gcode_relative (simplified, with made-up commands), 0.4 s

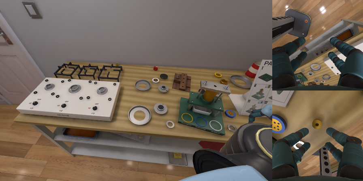R 87 -718 59, -1 9 -100, -99 -15 0, 35, tips 19 -26 131, 19 26 131, -19 25 131, -19 -25 131. L 303 239 370, 0 0 -100, 94 33 0, 49, tips 19 33 131, 19 -33 131, -19 -33 131, -19 33 131. Base. Head -29 46. Camera 122 -41 612, 61 -33 -72, -48 -88 0

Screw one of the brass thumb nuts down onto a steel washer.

T1 G91 G1 X0.2 Y0.2 Z-1.7 A-0.1 B0.1 C0.2 S35.5
T2 G91 G1 X0.0 Y0.1 Z0.0 A0.0 B0.0 C0.0 S49.8
